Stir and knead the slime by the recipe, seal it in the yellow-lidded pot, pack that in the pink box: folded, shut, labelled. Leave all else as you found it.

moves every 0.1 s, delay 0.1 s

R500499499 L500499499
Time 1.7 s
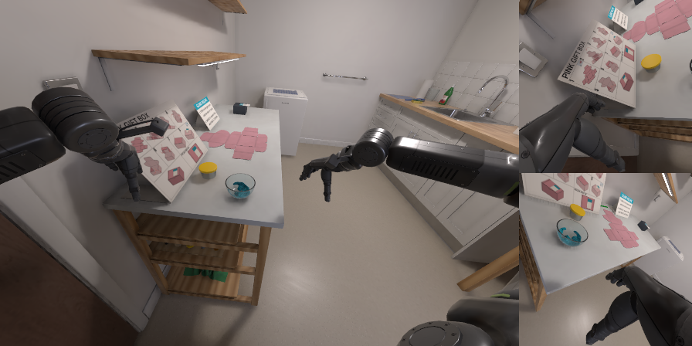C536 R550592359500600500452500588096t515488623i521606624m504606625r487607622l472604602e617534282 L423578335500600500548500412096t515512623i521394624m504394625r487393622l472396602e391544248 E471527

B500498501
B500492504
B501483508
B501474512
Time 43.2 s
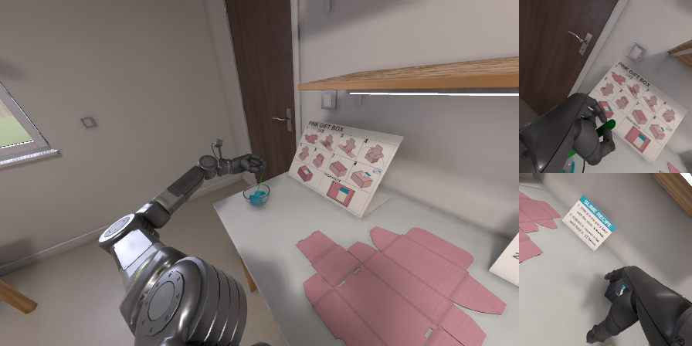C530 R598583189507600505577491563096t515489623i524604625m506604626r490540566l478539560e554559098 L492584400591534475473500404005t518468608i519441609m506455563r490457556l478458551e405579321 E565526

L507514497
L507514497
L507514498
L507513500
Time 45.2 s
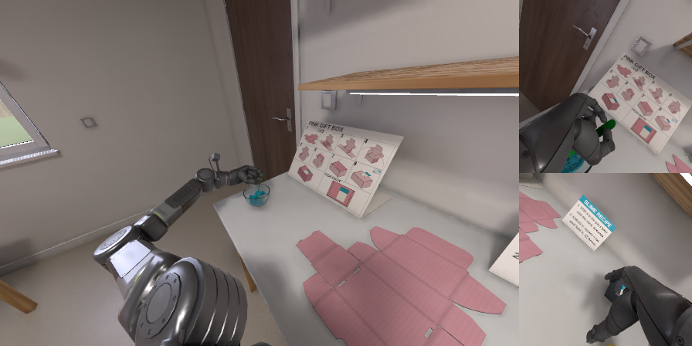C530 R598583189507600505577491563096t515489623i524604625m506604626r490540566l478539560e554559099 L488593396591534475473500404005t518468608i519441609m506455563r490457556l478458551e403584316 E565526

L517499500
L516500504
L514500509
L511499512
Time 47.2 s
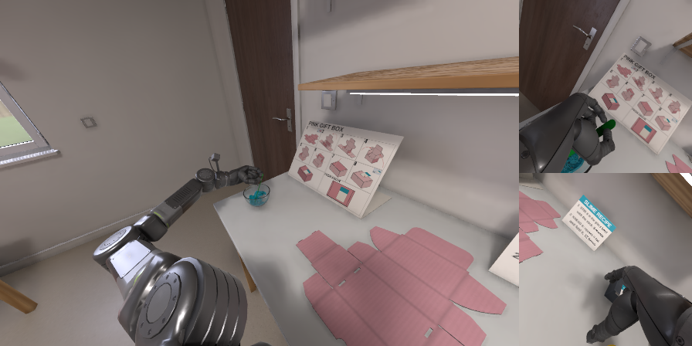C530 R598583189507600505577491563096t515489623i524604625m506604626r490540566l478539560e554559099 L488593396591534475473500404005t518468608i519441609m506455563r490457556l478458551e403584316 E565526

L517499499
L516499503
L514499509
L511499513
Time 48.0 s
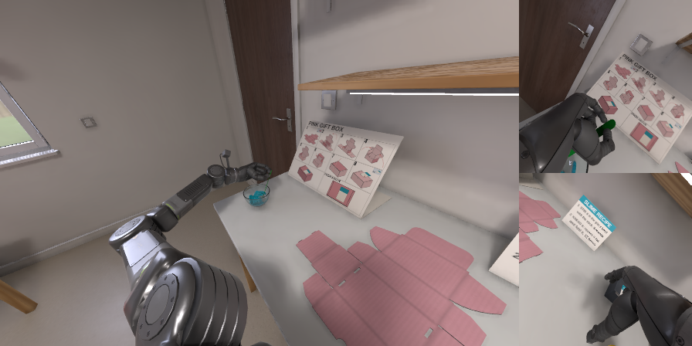C530 R598583189507600505577491563096t515489623i524604625m506604626r490540566l478539560e554559099 L495593403590534474473500404005t518468608i519441609m506455563r490457556l478458551e408582324 E565526

L489499509
L487499505
L485499500
L486499495
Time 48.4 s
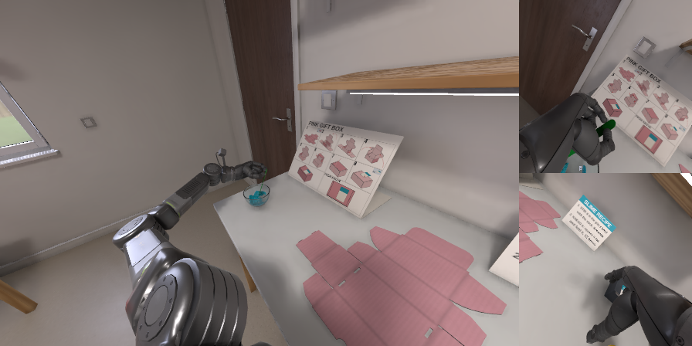C530 R598583189507600505577491563096t515489623i524604625m506604626r490540566l478539560e554559098 L489593406590534475473500404005t518468608i519441609m506455563r490457556l478458551e408583323 E565526

L488499491
L492499488
L496499485
L500500484
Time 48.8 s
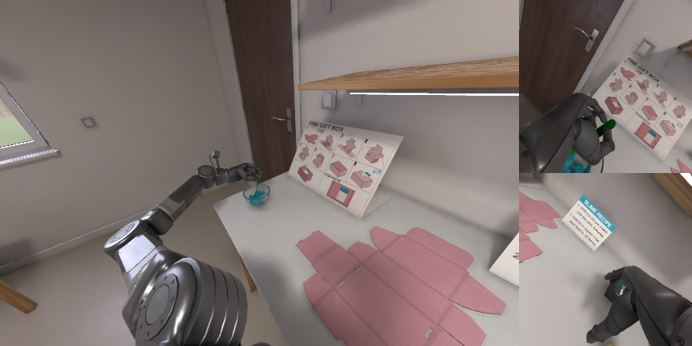C530 R598583189507600505577491563096t515489623i524604625m506604626r490540566l478539560e554559099 L485593401591534475473500404005t518468608i519441609m506455563r490457556l478458551e405584319 E565526

L505500485e495505490
L510499487
L514499490
L516500494
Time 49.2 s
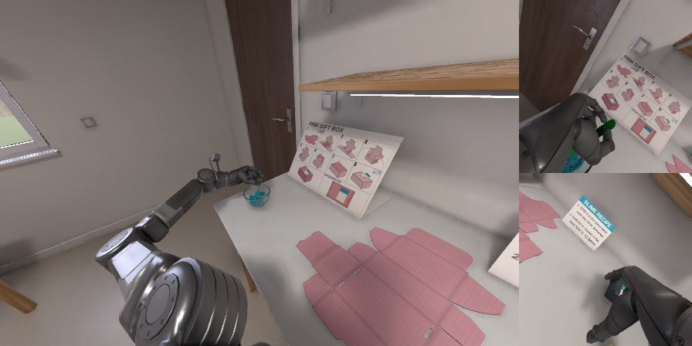C530 R599584189507600505577491563096t515489623i524604625m506604626r490540566l478539560e554559099 L489593396591534475473500404005t518468608i519441609m506455563r490457556l478458551e404585316 E565526

L517499500
L516499504
L514499508
L510499512
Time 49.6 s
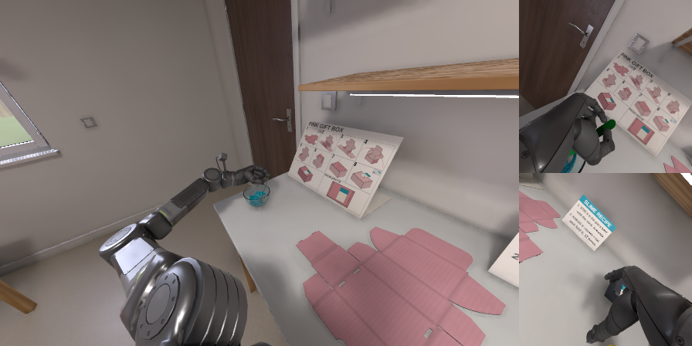C530 R599584189507600505577491563096t515489623i524604625m506604626r490540566l478539560e554559099 L495593397590534475473500404005t518468608i519441609m506455563r490457556l478458551e405584319 E565526

L506499515
L502499515
L497499514
L493499513
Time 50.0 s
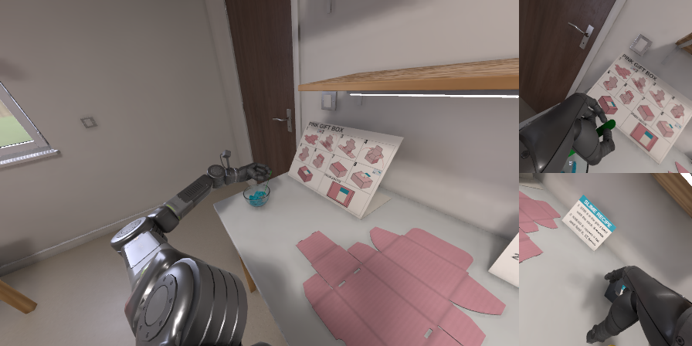C530 R599584189507600505577491563096t515489623i524604625m506604626r490540566l478539560e554559099 L495593403590534474473500404005t518468608i519441609m506455563r490457556l478458551e409584324 E565526

L489500509
L486500505
L485499500
L486499496
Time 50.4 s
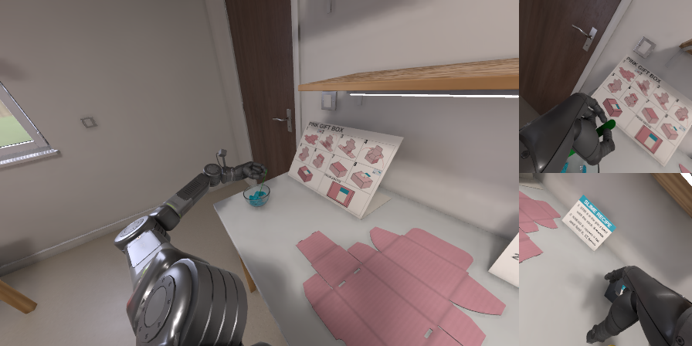C530 R599584189507600505577491563096t515489623i524604625m506604626r490540566l478539560e554559098 L490593406590534475473500404005t518468608i519441609m506455563r490457556l478458551e409584324 E565526

L488499491
L492499489
L496499492
hold
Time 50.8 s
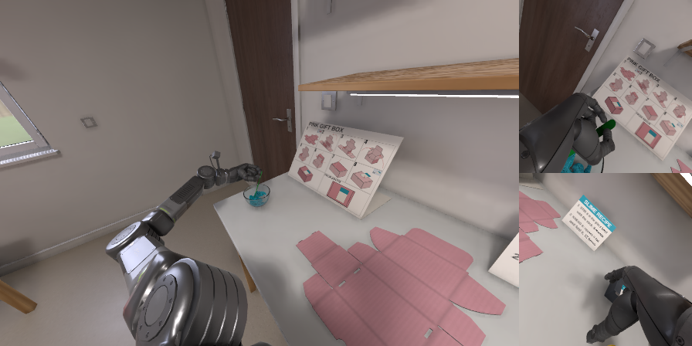C530 R599584189507600505577491563096t515489623i524604625m506604626r490540566l478539560e554559099 L486593403591534475473500404005t518468608i519441609m506455563r490457556l478458551e406585320 E565526

L501499499
hold
L501500498
L501500493
L502500487
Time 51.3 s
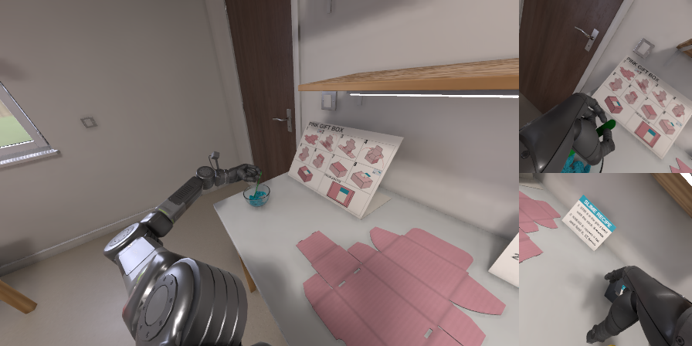C530 R599584189507600505577491563096t515489623i524604625m506604626r490540566l478539560e554559099 L485594401591534475473500404005t518468608i519441609m506455563r490457556l478458551e405585318 E565526

L506499485
L510499486
L514499490
L516500494
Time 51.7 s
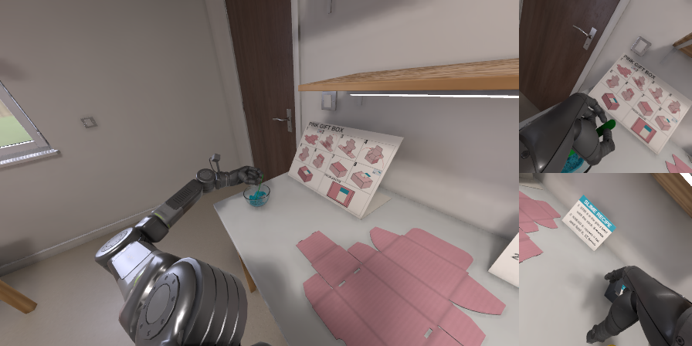C530 R599584189507600505577491563096t515489623i524604625m506604626r490540566l478539560e554559099 L489593396591534475473500404005t518468608i519441609m506455563r490457556l478458551e403585316 E565526

L517500500
L516499504
L514499509
L510499512i504520488
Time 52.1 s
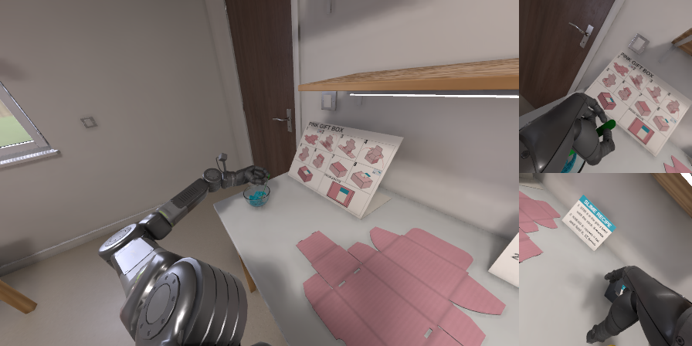C530 R599584189507600505577491563096t515489623i524604625m506604626r490540566l478539560e554559099 L495594397590534475473500404005t518468608i519441609m506455563r490457556l478458551e405584319 E565526

L507499514
L502500515
L497500515
L492499513t502481487i505522484
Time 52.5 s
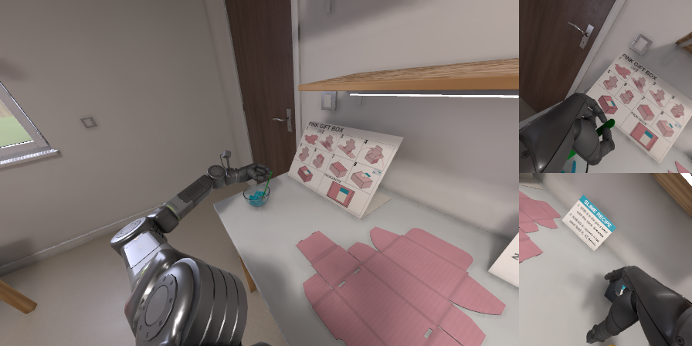C530 R599584189507600505577491563096t515489623i524604625m506604626r490540566l478539560e554559099 L495594403590534474473500404004t518466605i517439612m506455563r490457556l478458551e409584324 E565526

L489499509t502483489
L486499506t502487494i506524481
L486499500t501495504i504515489
L486499495
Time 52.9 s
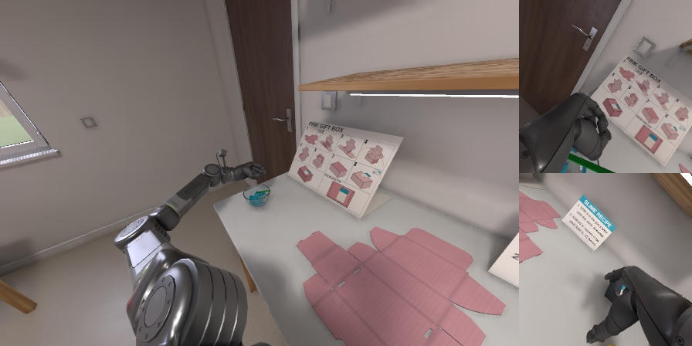C530 R599584189507600505577491563096t515489623i524604625m506604626r490540566l478539560e554559098 L490594406591534475473500404000t519453595i520450606m506455563r490457556l478458551e409584323 E565526

L488499491t499512511i500499501m500501511r500503510l501503509
L494499493t499507510
hold
Lt499505508
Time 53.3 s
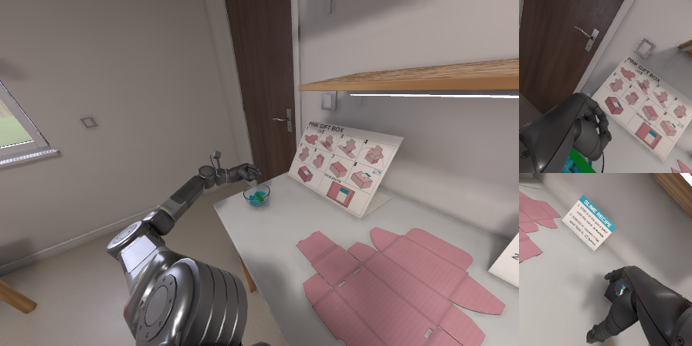C530 R599584189507600505577491563096t515489623i524604625m506604626r490540566l478539560e554559099 L486594404591534475473500404000t519453599i519447610m506457573r490460565l478461559e407585321 E565526

L501499498502502502500t499511507i500495498m500500501
L500497493508510508500t499516507i499490497
L500496488514517514500t498522508i498485498
L501496486516520516500t499518503i498485499
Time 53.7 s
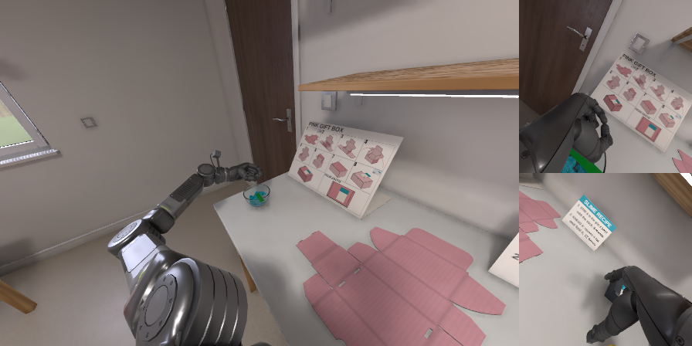C530 R599584189507600505577491563096t515489623i524604625m506604626r490540566l478539560e554559099 L486593402585543470464505407000t518463605i519440608m506457574r490460566l478461560e407584321 E565526

L501496485516521517500t499510500
L501495484516521517500t499507500
L501496484516521517500t500503500
L501496484516521516500
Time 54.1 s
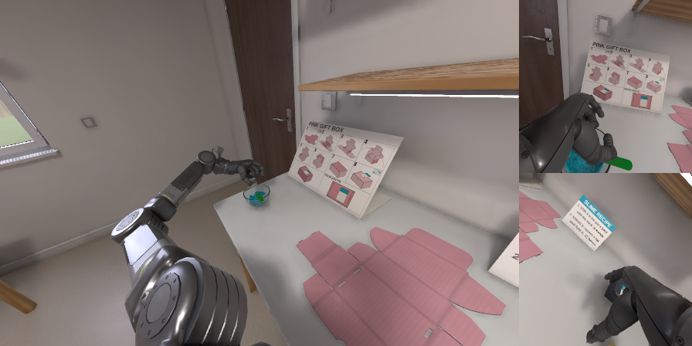C530 R599584189507600505577491563096t515489623i524604625m506604626r490540566l478539560e554559099 L484593394557572461433513427021t516478607i517428608m506457574r490460566l478461560e410577327 E565526

L502497484516521516500
L502498484517521517500
L502499485517521517500
L502501486516521517500
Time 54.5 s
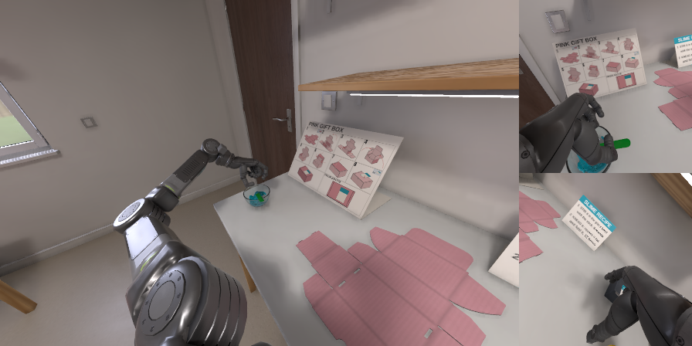C530 R599584189507600505577491563096t515489623i524604625m506604626r490540566l478539560e554559099 L483593388527591468412509453022t517479607i517427608m506457574r490460566l478461560e412573330 E565526

L502504487514519515500
L501507489510513510500
L500510491506508506500
L500514493e496504496
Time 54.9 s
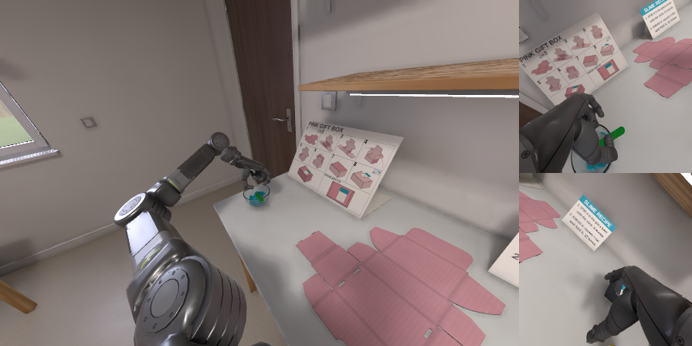C530 R599584189507600505577491563096t515489623i524604625m506604626r490540566l478539560e554559099 L483596384507597479404501472022t517479607i517427608m506457574r490460566l478461560e412571331 E565526

L501517495e495506495
L500519498e495505495
L500521499e496503496
L501522499e497503497
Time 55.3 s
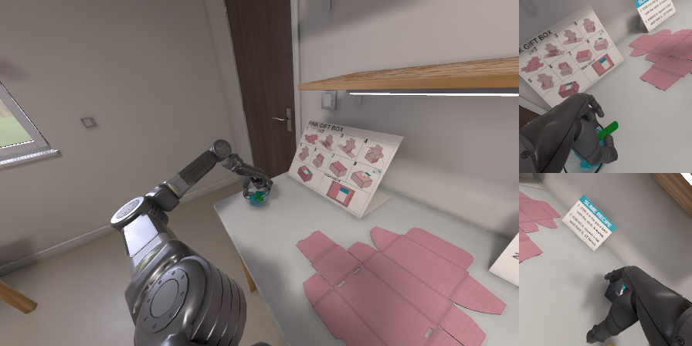C530 R598583189507600505577491563096t515489623i524604625m506604626r490540566l478539560e554559099 L482604383505598480404500474022t517479607i517427608m506457574r490460566l478461560e410572329 E565526

L501519500e498503498
L501510500e498502499
Le501502498
hold
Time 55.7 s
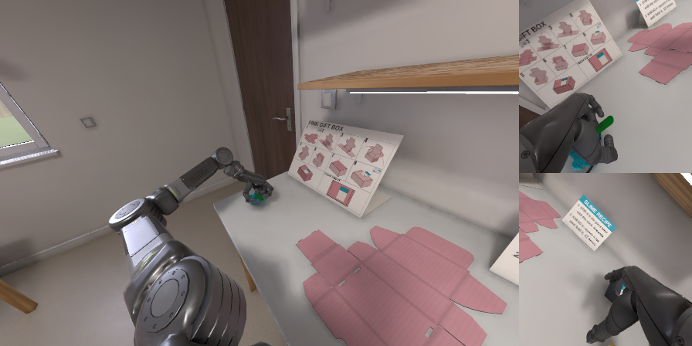C530 R598583189507600505577491563096t515489623i524604625m506604626r490540566l478539560e554559099 L482610382505598480404500474022t517479607i517427608m506457574r490460566l478461560e410573328 E565526

hold
hold
Lt500496500i500504500
L501500500t500495500i500505500
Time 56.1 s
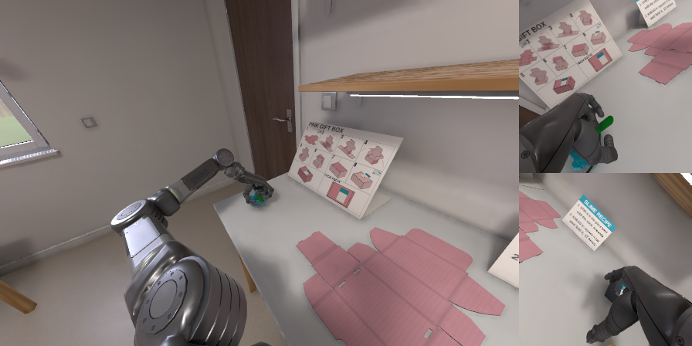C530 R599584189507600505577491563096t515489623i524604625m506604626r490540566l478539560e554559099 L483610383506598480404500473021t517478607i517428608m506457574r490460566l478461560e410574328 E565526

Li500505500
Li501505500
Li501505500
Lt501499500i501505500
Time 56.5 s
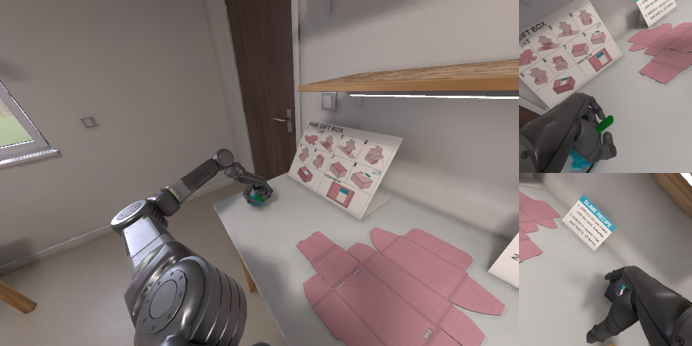C530 R599584189507600505577491563096t515489623i524604625m506604626r490540566l478539560e554559099 L482611383506598480404500473013t517473607i518435608m506457574r490460566l478461560e410574328 E565526

Lt501497500i501505500
Lt500496500i500505500
Lt500496500i500505500
Lt500496500i500505500
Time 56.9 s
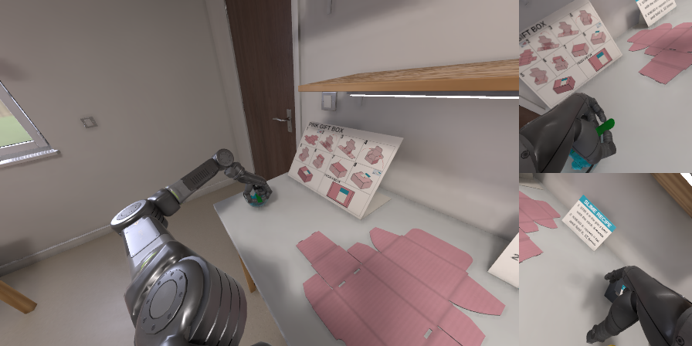C530 R599584189507600505577491563096t515489623i524604625m506604626r490540566l478539560e554559099 L482611383506598480404500473006t517470607i518440608m506457574r490460566l478461560e410574328 E565526

Li501505500
Lt500499498i500502498
Lt500495496i501505496m500500498r500499498l501499498
Lt501491495i502508494m500500497r500500497
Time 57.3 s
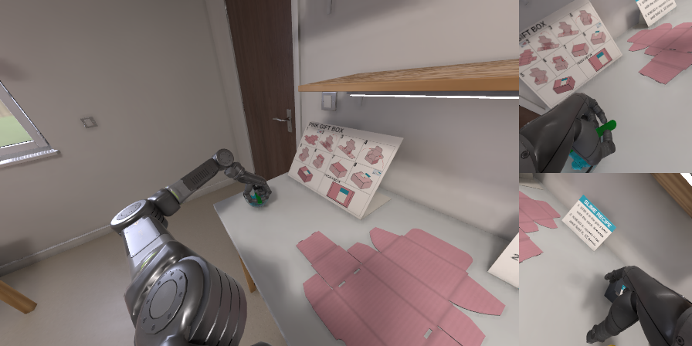C530 R599584189507600505577491563096t515489623i524604625m506604626r490540566l478539560e554559099 L482611383506598480404500473006t518469607i518441608m506457574r490460565l478461559e410574328 E565526

Li502509495m500500497l501499497
Lt501491495i502512494m500500497r500500497
Lt501489494i502513493m500500497r500500497l500500498
Lt501483490i503519488m500500497l500500498
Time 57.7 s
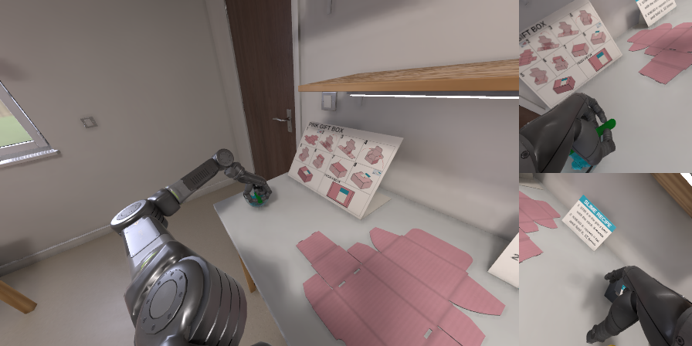C530 R599584189507600505577491563096t515489623i524604625m506604626r490540566l478539560e554559099 L482611383506598480404500473005t519468607i518441609m507456570r490460562l479460556e410574328 E565526

L502498500500499500500t501481489i504520487m500500497r500500497l500500498
L507489501495492495500t501480488i503520486m500500497l500499498
L512480502490485490500m500500497r500499497l500499498
L513475503488482487500m500500497l500499498
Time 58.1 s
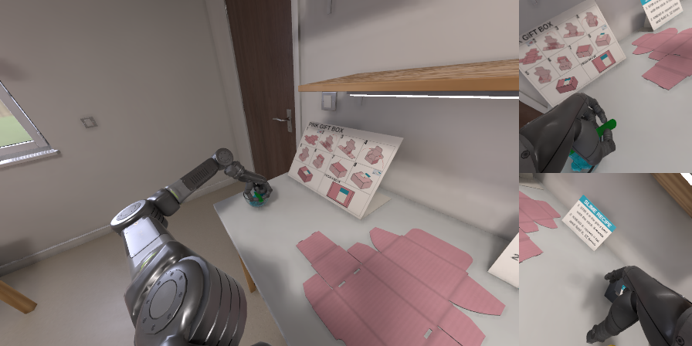C530 R599584189507600505577491563096t515489623i524604625m506604626r490540566l478539560e554559099 L485607383515595474407504463005t518469608i519441609m507456566r490460559l478459553e410574328 E565526

L511475504487481487500
L510476505487481487500i504520487m500499498r500499498l500499498
L508477506487481487500
L506478507487481486500
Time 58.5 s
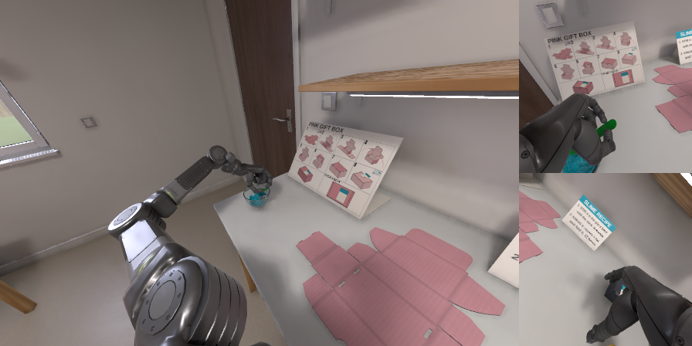C530 R599584189507600505577491563096t515489623i524604625m506604626r490540566l478539560e554559099 L490596385540584465422511438005t518469608i519442608m507456563r490459556l478458551e408575326 E565526

L504479508487481486500t501479486m500499499r500498499
L502481511487481487500e496508493
L499484515487481487500
L496487518487481487500
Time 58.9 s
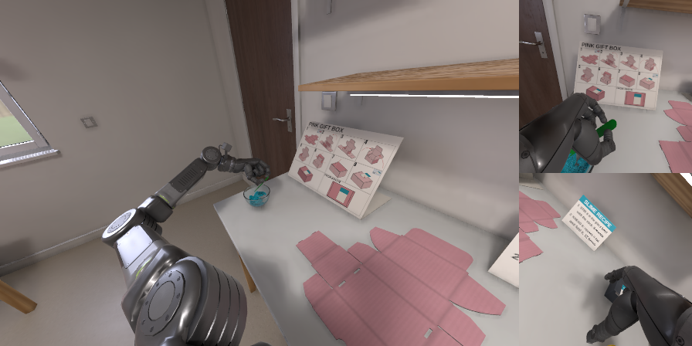C530 R598583189507600505577491563096t515489623i524604625m506604626r490540566l478539560e554559099 L491588389565567465444511418006t518469609i519442608m507455562r490457555l478458551e406578323 E565526

L494490520487481487500
L491493520487482487500
L491494518488483487500
L494496511493489492500
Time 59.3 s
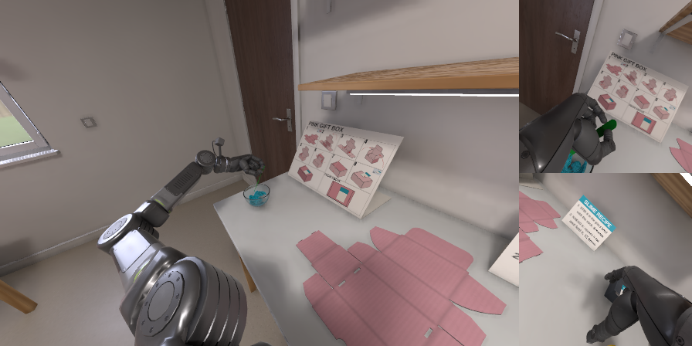C530 R599583189507600505577491563096t515489623i524604625m506604626r490540566l478539560e554559099 L488583398584547474469502405006t518469609i519442608m507455562r490457555l478458551e405579320 E565526

L499498504497495497500
hold
L502499499
L502500499
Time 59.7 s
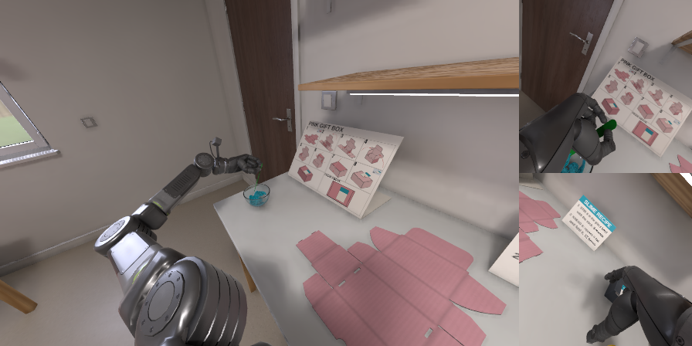C530 R599583189507600505577491563096t515489623i524604625m506604626r490540566l478539560e554559099 L488583399587544476473500404006t518469609i519442608m507455562r490457555l478458551e404579319 E565526

L504504498500500500500
L508509497500500499500
L509511497500500498500
L509512497499500498500
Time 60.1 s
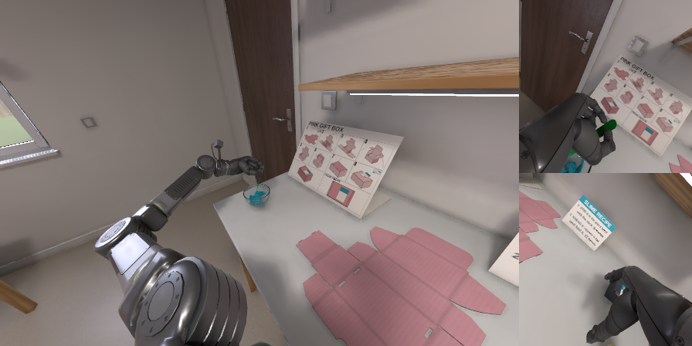C530 R599583189507600505577491563096t515489623i524604625m506604626r490540566l478539560e554559099 L490586398587543476473501404006t518469609i519442608m507455562r490457555l478458551e404580319 E565526

L509512497
L510512497499500499500
L509511497
L509511498500500498500t501479484i504519488
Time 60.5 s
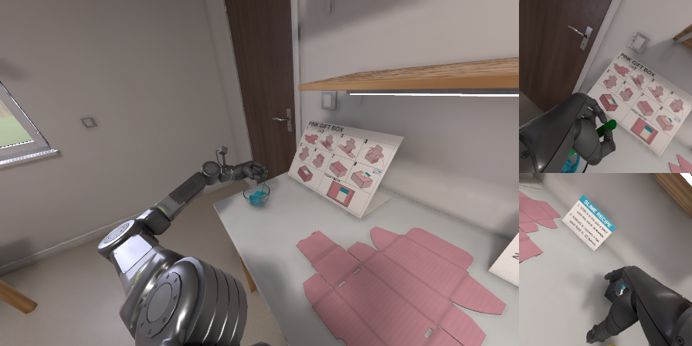C530 R599583189507600505577491563096t515489623i524604625m506604626r490540566l478539560e554559099 L493591397588541475473500404006t518469609i519442608m507455562r490457555l478458551e405582319 E565526

L505506505500500499500
L501502512
L497499514
L493499513
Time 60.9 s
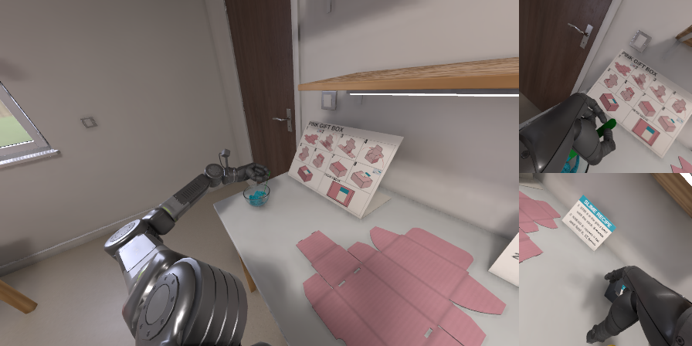C530 R599583189507600505577491563096t515489623i524604625m506604626r490540566l478539560e554559099 L494593401588540475473500404005t519468608i518441610m507455562r490457555l478458551e407583321 E565526

L489499509t500481486i505521485
L487499505
L486499500t500482488i505522483
L486499496
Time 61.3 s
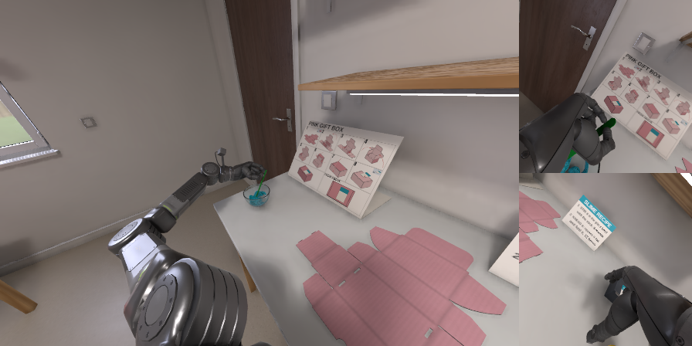C530 R599583189507600505577491563096t515489623i524604625m506604626r490540566l478539560e554559099 L488593403588540475473500404004t519466606i518440611m507455562r490457555l478458551e407584321 E565526

L488500491
L491499488
L496499485
L501499484t500483489
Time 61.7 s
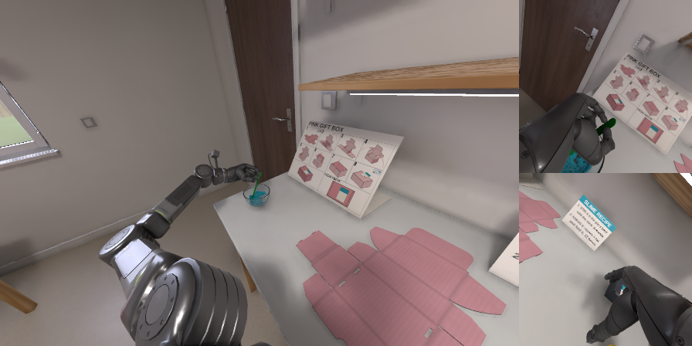C530 R599583189507600505577491563096t515489623i524604625m506604626r490540566l478539560e554559099 L484593399588540475473500404004t518466606i518440611m507455562r490457555l478458551e404585316 E565526

L506499485
L510499487
L513500490
L515500494
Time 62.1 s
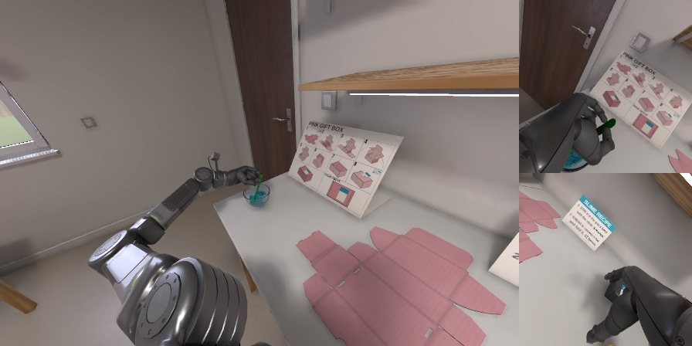C530 R599583189507600505577491563096t515489623i524604625m506604626r490540566l478539560e554559099 L487593393588540475473500404004t518466606i518440611m507455562r490457555l478458551e402585313 E565526

L517499500t501483490i505523481
L517499504
L514499509
L510500512
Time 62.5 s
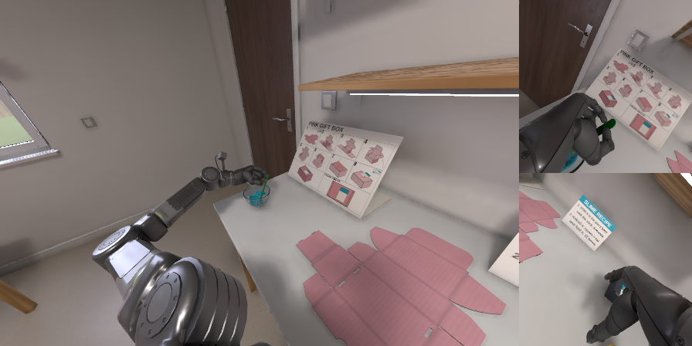C530 R599583189507600505577491563096t515489623i524604625m506604626r490540566l478539560e554559099 L493593395588540475473500404005t517467607i518440611m507455562r490457555l478458551e404583317 E565526

L506499514
L502499515
L497499515500500500500t501480487i505520485
L493499513t500478485i504518489
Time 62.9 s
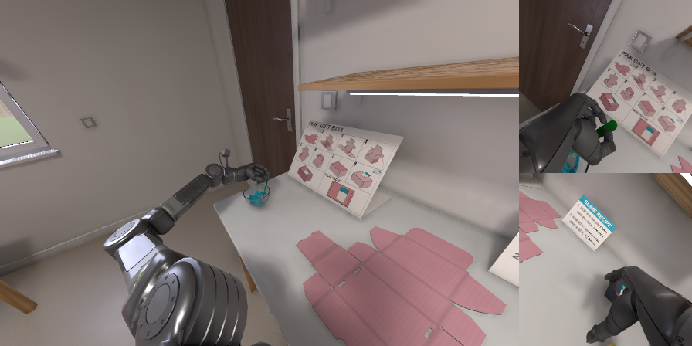C530 R599583189507600505577491563096t515489623i524604625m506604626r490540566l478539560e554559099 L494593401588540475473500404001t518470610i521452598m507455562r490457555l478458551e407583321 E565526

L489500509t500476482i500505504
L486499505t503485490i499502507
L485499500t504482489i500505506
L488499497t503483490i500503506
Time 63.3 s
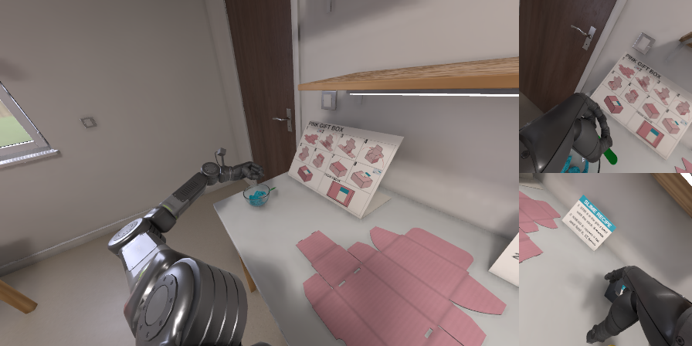C530 R599583189507600505577491563096t515489623i524604625m506604626r490540566l478539560e554559098 L489593403588540475473500404000t517461607i522458597m507455562r490457555l478458551e407584322 E565526

Lt501493496i498493509m500501502r500501502l501501502
Lt500497498i497490510m500501506r500502505l501502504
Lt501496497m500501508r500502507l501502506
Lm500501508r500502507l501502505
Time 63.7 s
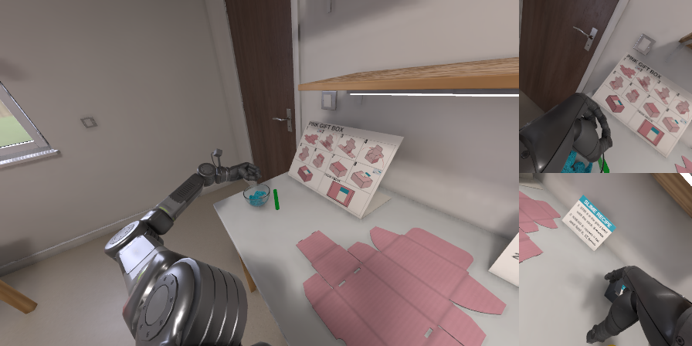C530 R599583189507600505577491563096t515489623i524604625m506604626r490540566l478539560e554559099 L486593402588540475473500404000t516463610i521457600m507456567r490459560l479460555e406584320 E565526

L501499500r500501505l500501504
Lm500500504
Lr500500502l500500502
hold
hold
